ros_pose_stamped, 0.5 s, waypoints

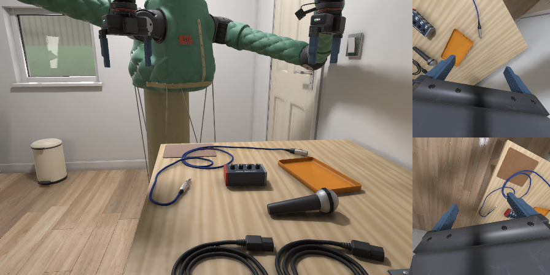R 548 -497 1086, 0 0 -100, 0 100 0, 110. L 856 -11 1092, 0 0 -100, -2 100 0, 110. Camera 1321 -805 1098, -77 58 -28, 60 80 0
right_pose: {position: {x: 0.5484, y: -0.4969, z: 1.0859}, orientation: {x: 0.001, y: -1.000, z: -0.001, w: 0.001}}
right_gripper: {position: 0.1100}
left_pose: {position: {x: 0.8562, y: -0.0109, z: 1.0917}, orientation: {x: 0.010, y: -1.000, z: -0.001, w: 0.001}}
left_gripper: {position: 0.1100}

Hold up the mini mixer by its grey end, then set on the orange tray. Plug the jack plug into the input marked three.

right_pose: {position: {x: 0.5488, y: -0.4973, z: 1.0853}, orientation: {x: 0.001, y: -1.000, z: 0.000, w: 0.000}}
left_pose: {position: {x: 0.8841, y: -0.1576, z: 0.9815}, orientation: {x: 0.234, y: -0.972, z: 0.015, w: 0.028}}
